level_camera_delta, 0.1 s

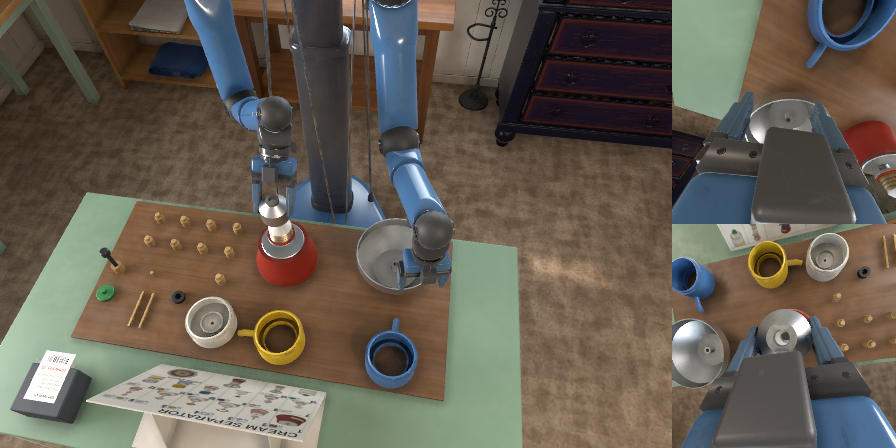R -183 934 657, -9 82 -56, -99 0 17, 69. L 158 1027 505, 0 100 0, -100 0 -7, 83. Base. Camera 1197, -3 84 55, 100 4 0

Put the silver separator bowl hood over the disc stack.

R501521500500500500490 L500500500 B500500500
